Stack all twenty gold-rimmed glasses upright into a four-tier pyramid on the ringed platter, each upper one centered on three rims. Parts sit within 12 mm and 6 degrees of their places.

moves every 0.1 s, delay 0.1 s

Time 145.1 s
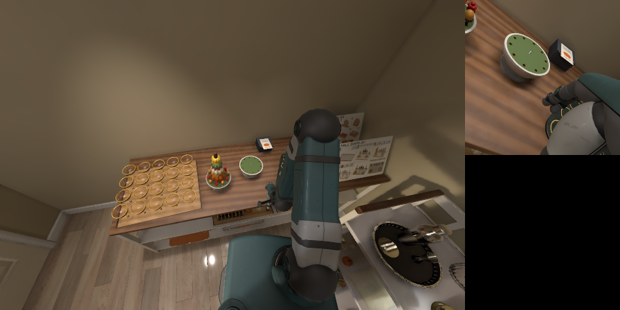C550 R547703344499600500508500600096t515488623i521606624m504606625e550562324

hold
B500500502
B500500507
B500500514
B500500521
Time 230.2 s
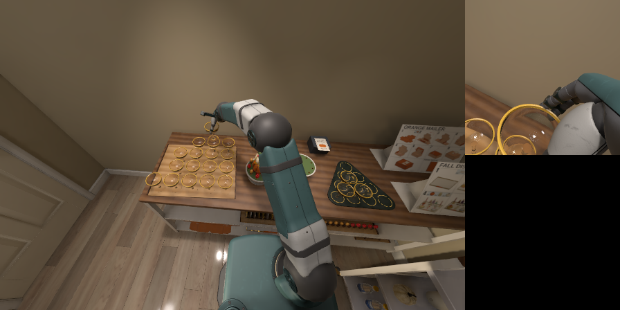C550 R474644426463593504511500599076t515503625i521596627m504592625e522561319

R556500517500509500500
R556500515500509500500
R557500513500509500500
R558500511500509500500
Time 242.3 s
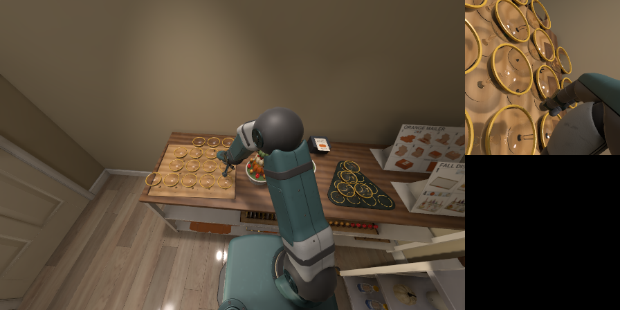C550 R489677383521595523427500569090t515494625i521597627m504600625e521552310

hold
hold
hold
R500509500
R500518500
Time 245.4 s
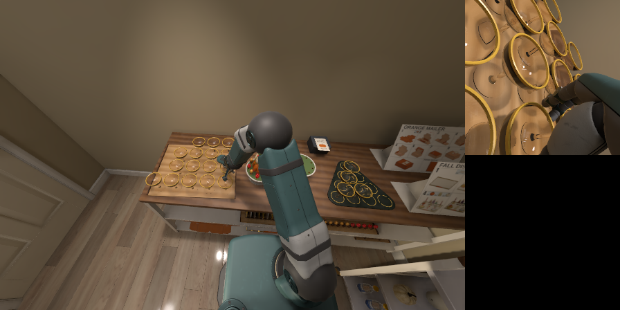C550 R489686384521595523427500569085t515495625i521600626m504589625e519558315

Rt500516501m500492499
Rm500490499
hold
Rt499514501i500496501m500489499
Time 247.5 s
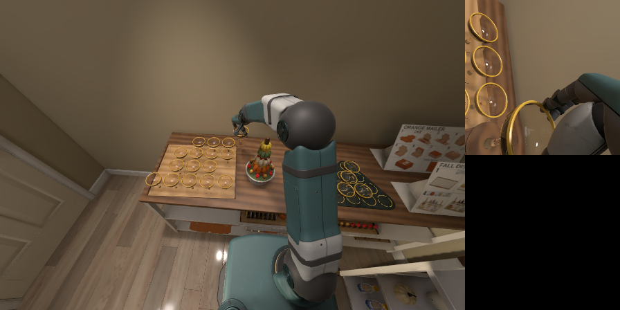C550 R513642418526595517445500583077t515500625i521594628m504590625e534551313

R545498534501508500500
R549497528500508500500
R552497523500508500500
R554497517501508500500
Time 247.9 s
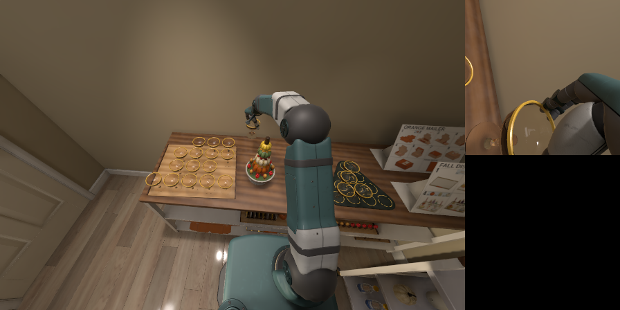C550 R532641432527595513455501589077t514500625i521594628m505590625e541557320

R556497511501508500500
R557497505501509500500
R557498501500509500500
R557497498500509500500
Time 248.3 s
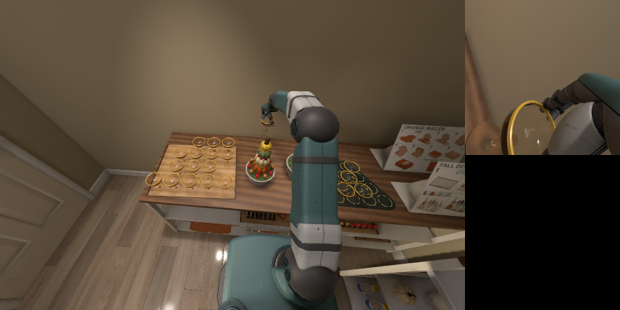C550 R555641437529595510468500595077t514500625i521594628m505590625e550560322

R556497494500508499500
R556497491500508499500
R556497488500509500500
R556497486500509500500
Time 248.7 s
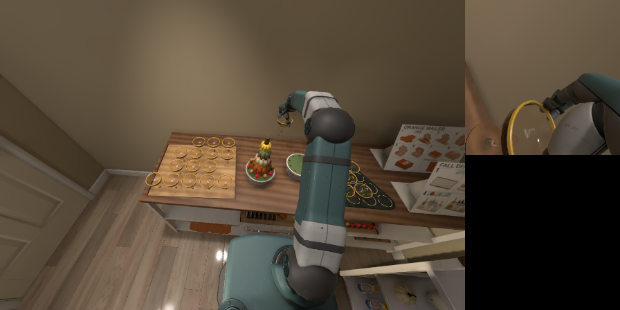C550 R579640434530595506480500598077t514500625i521594628m505590625e558560321

R555498485500509500500t500513501
R554498483500509500500
R554497481500509500500
R554497480500509499500
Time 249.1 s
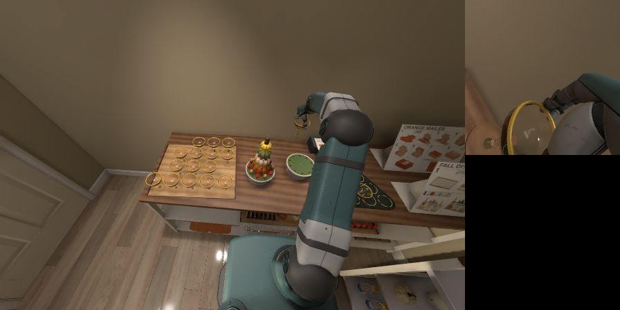C550 R602639428530595502494500600077t514500625i521594628m505590625e566559318

R553498479500509499500
R553498478500509500500
R552497476500509500500
R552497475500509499500
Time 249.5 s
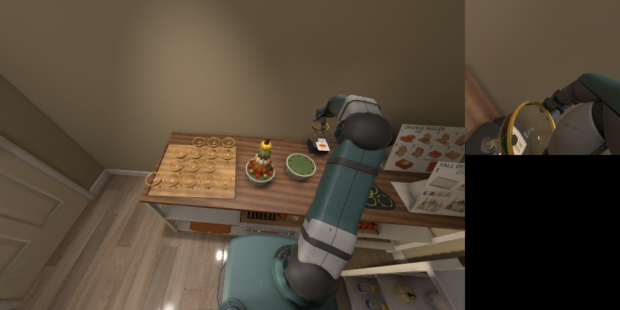C550 R625638419530595498507500600077t514500625i521594628m505590625e574559315

R552497475500509499500
R551498476500509500500
R551498475500508500500
R551498475500508499500
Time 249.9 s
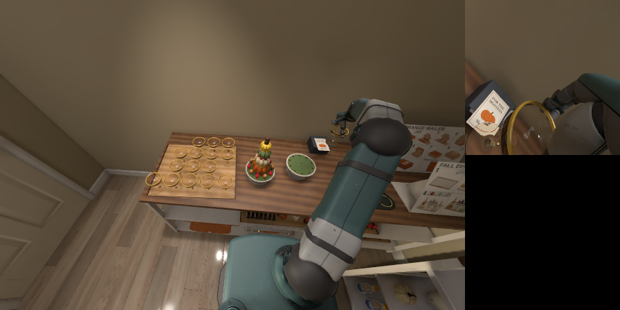C550 R647637409530595494520500598077t514500625i521594628m505590625e583561312

R551498475500508500500
R551498475500508500500
R551498474500508500500
R551498474500508500500
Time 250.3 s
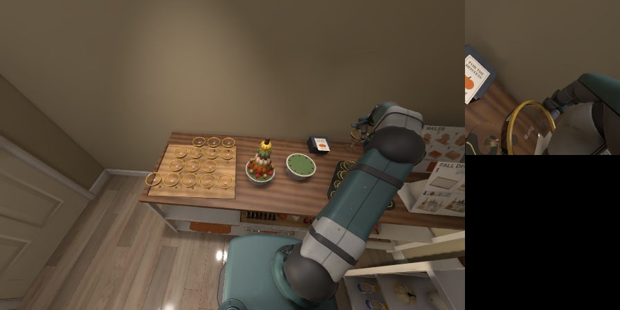C550 R668636398529595490532500595077t514500625i521594628m505590625e592567310

R550502475500508500500
R549511477500507499500
R542524480500506499500t501513501
R531538484500505499500
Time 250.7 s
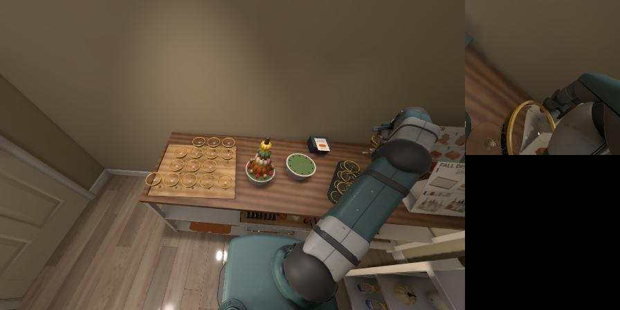C550 R690639388528595486543500590077t514500625i521594628m505590625e602578309

R520547489
R511552494500501499500
R505555497500501500500
R501555499
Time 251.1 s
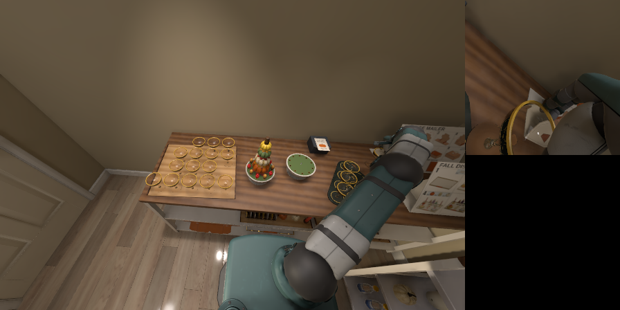C550 R697660384527595485546500589077t516500625i521594628m505590625e607590310

R500547500
R499536500
R499522500
hold
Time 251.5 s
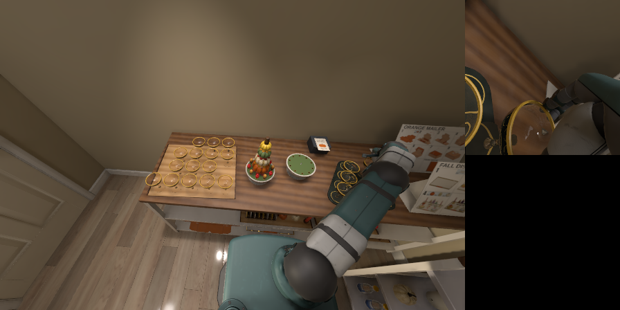C550 R697679384527595485547501588077t516500625i521594628m505590625e609599311

hold
R500499500
Rt498513501
hold
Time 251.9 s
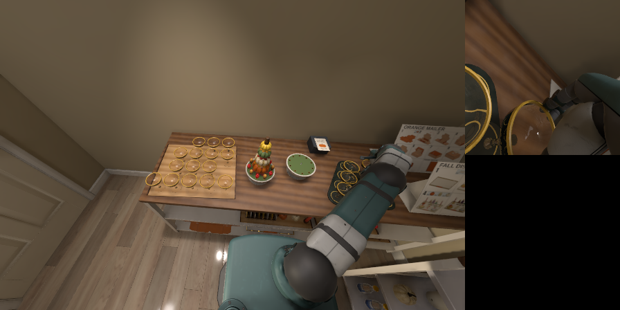C550 R697680384527595485547500588077t516500625i521594628m505590625e609599311

hold
hold
hold
R499499499
hold
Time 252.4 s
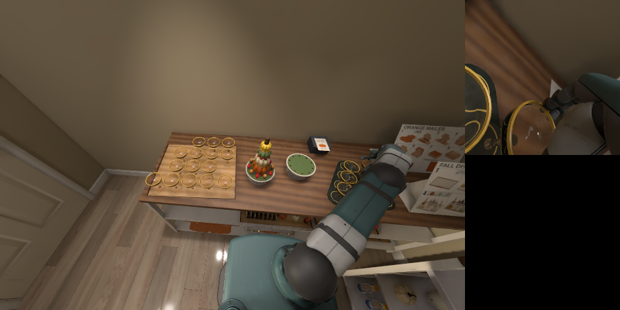C550 R697680384527595485547500588077t515500625i521594628m505590625e609599311

hold
hold
R501506502
R501511503
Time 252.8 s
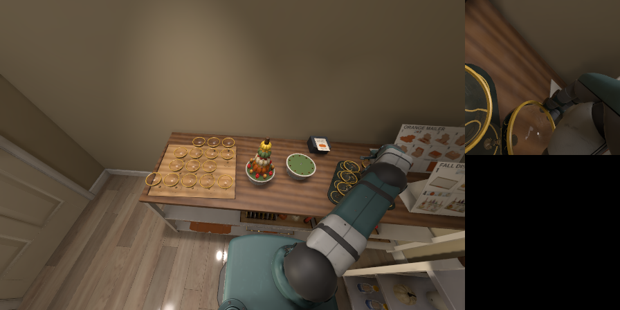C550 R697680384527595485547500588077t515500625i521594628m505590625e609600311

R500514502
R500512500
R500507500
hold
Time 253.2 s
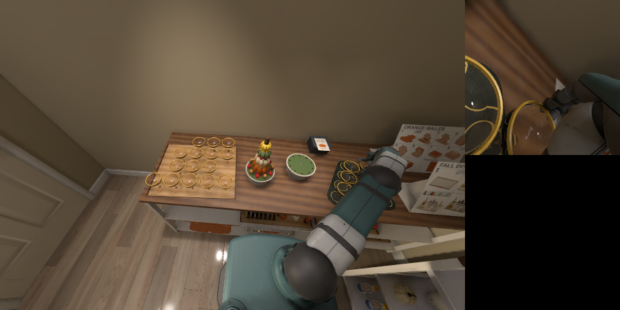C550 R697686385527595485547500588077t514500625i521594628m505590625e610604312

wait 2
Rt501507501i500499500m500495500
Rt501500500i501500500m500499500
Rt500498500i500502500m500502500
Rt500498500m500502500
hold
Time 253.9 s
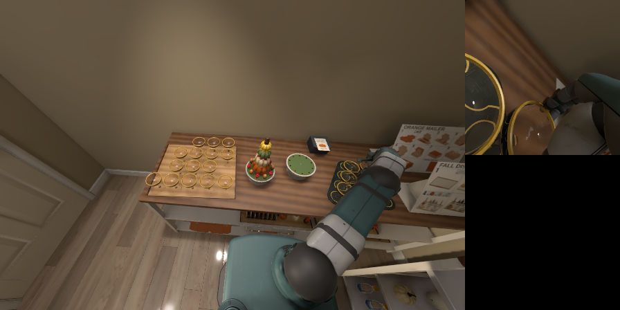C550 R697686385527595485547500589081t514497625i521595627m504591625e610604312

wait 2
Rt500502501
Ri500502500
hold
Rt501503501
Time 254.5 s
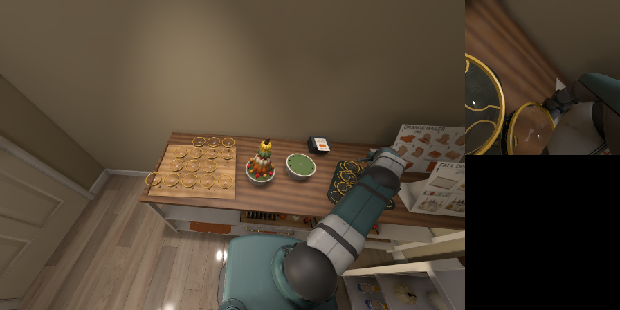C550 R697686385527595485547500589083t513496625i521595627m504592625e610604312

Ri500499500
Ri500496501
R501501500i500494501
Rt501503500
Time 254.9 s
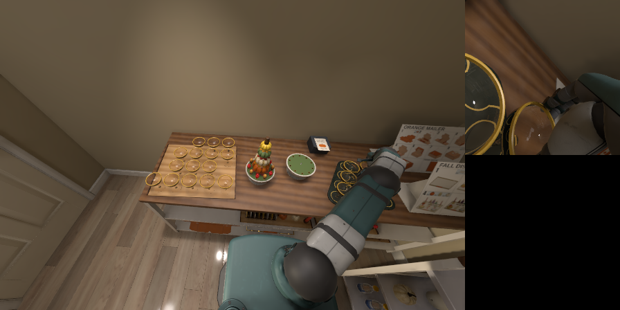C550 R698686385527595485547500589082t514496625i521594628m504592625e610604312

hold
Ri500497500
Ri500496500
Rt500498500i500501500m500505500
Rt500496499i500507499m500512500
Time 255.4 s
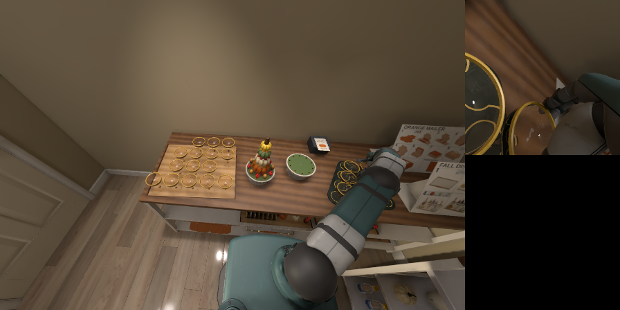C550 R698686385527595485547500588080t515497625i521591628m504592625e610604312

Rt501494499i500511498
Rt501494499i500510498
Rt501496499
hold
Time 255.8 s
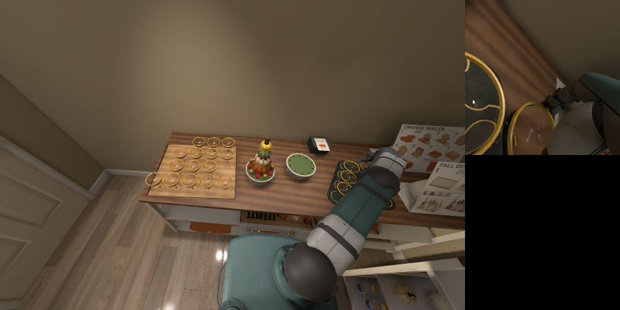C550 R698686385527595485547500588096t515490624i521601626m504604625e610604312

hold
hold
R499486500
R499470499
R499455499
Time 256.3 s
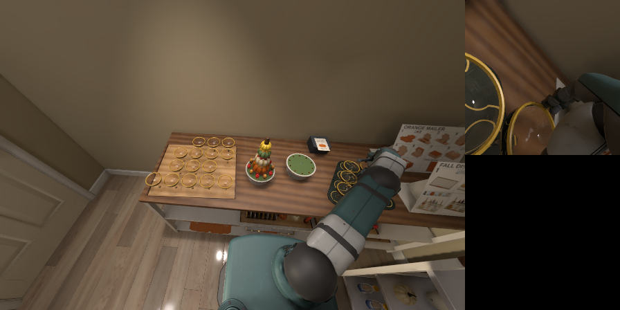C550 R697682385527595485547500589096t516490623i521602626m504604625e609600311

R500448499
R500444500500500500500
R500443500
R500444500
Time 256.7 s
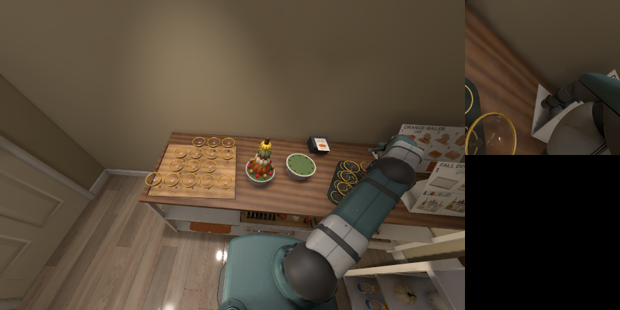C550 R697660384527595486547500589096t516490623i521602626m504604625e607587309

R500444500
R500444500
R500444500
R498444499
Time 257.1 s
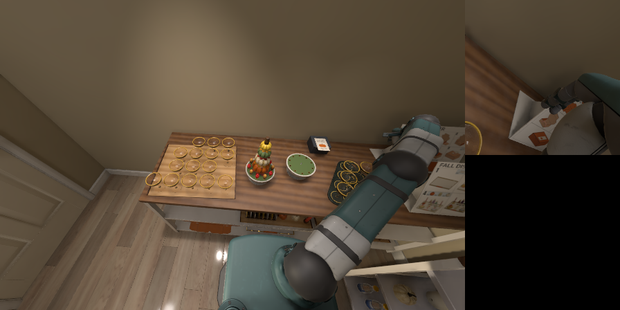C550 R697632385527595486546500589096t516489623i521602626m504604625e605581308

R494446499
R481453498501500501500
R466463496502500502500
R453477493502500502500
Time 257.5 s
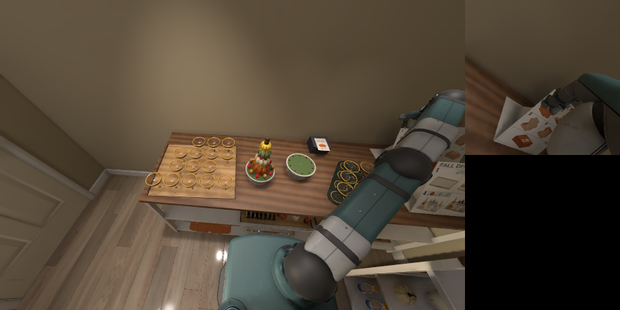C550 R691614384526595487546500589096t516490623i521602626m504604625e598569305

R446491493502500503500
R444499494502500504500
R444501494502500504500
R443501493502499503500
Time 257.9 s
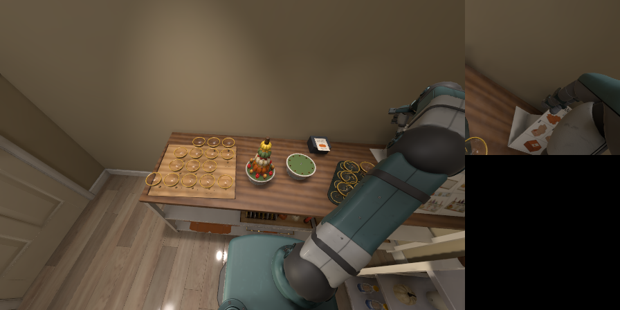C550 R669610381523597490546498589096t516490623i521602626m504604625e582548295

R443501493502499503500
R444501494502499504500
R444501495502498504500
R443500495501497504500
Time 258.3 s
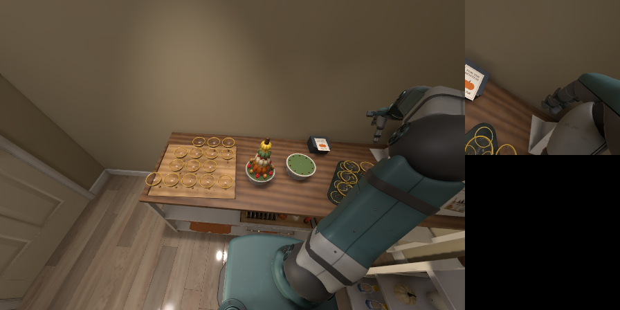C550 R645610378519598495545496589096t516490623i521602626m504604625e568538286

R443500494501497504500
R443500494501497504500
R444500495502497504500
R443500495501496504500
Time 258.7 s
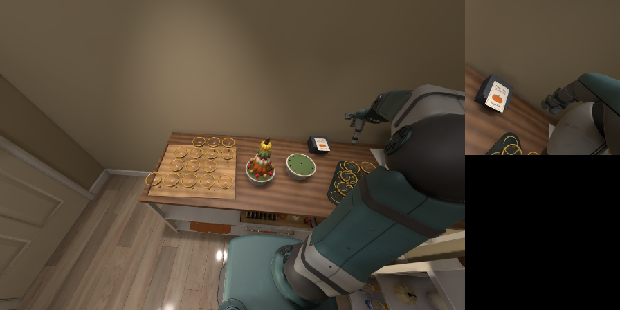C550 R621610374514599498540496591096t516490623i521602626m504604625e557532276

R443500495501495504500
R443500495501495504500
R443500495501495505500
R442500495501494505500
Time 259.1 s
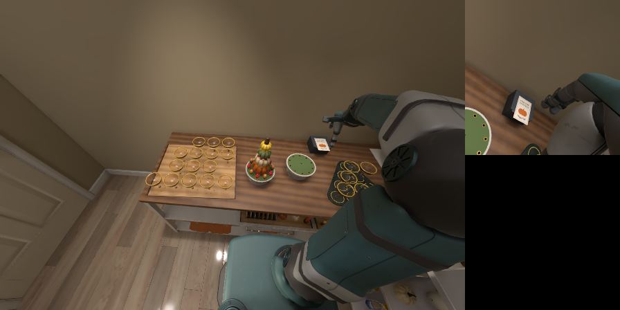C550 R597610371509600501534496594096t516490623i521602626m504604625e549530266

R442500496501493504500
R442500496500492504500
R442499495500492505500
R441500495500492505500
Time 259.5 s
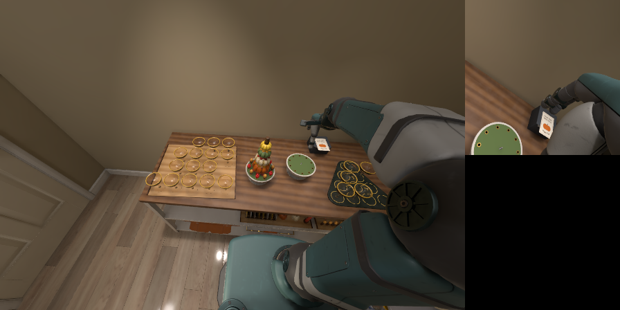C550 R573610368503600503524496597096t516490623i521602626m504604625e545530257

R441500495500491505500
R441500496500491504500
R441500496500490504500
R441499495499490505500
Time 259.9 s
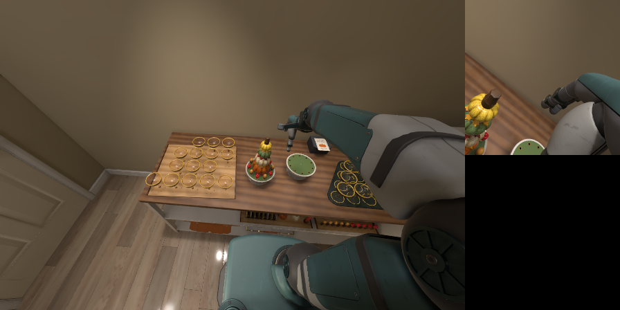C550 R549610366497600504512496599096t516490623i521602626m504604625e544530251

R440499495499490505500
R440499495499490505500
R440500495499490504500
R439500495499490504500
